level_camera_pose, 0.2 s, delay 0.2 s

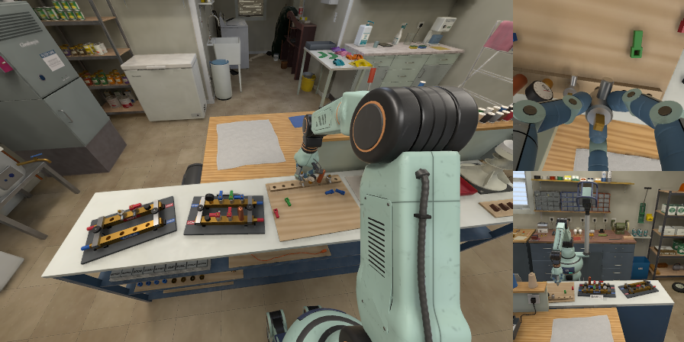R 200 566 504, 0 100 1, -98 0 21, 18, tips 0 -16 146, 15 9 146, -16 9 146. Base. Head -6 47. Camera 715, 0 73 68, 100 0 0
R550642376500600501402500521018t500500500i500500500m500500500 B500500500 E500500

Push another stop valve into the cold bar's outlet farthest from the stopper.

R524642366500600500401500514014t500526484i470482477m531482476 E499500
